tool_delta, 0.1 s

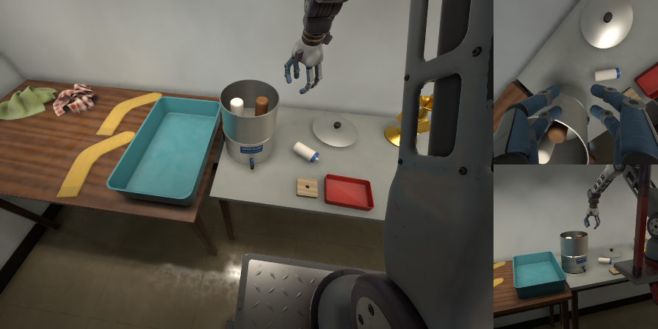R 185 419 641, 0 99 15, 62 11 -78, 45, tips 18 -31 147, 18 30 146, -18 31 147, -18 -31 147. Base. Camera 729, 0 82 57, 100 0 0

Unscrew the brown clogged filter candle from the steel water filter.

R445476481495495511499t500500500i500500500m500500500r500500500 B500500500
